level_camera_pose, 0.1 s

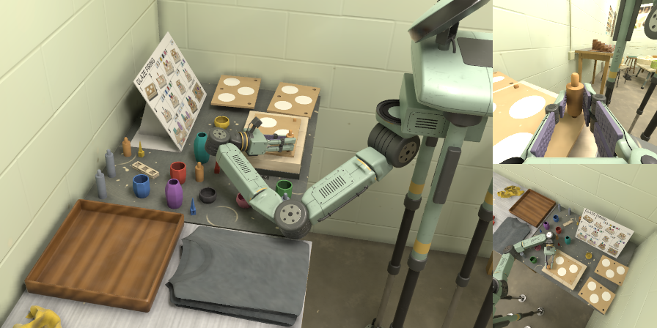R 166 1043 1567, 93 18 33, 34 -1 -94, 26. Base. Camera 1158, 2 59 81, 100 -3 0
R541761642593518533534499406026 B500500500

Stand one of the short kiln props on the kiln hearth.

R541763642592519533534499406018
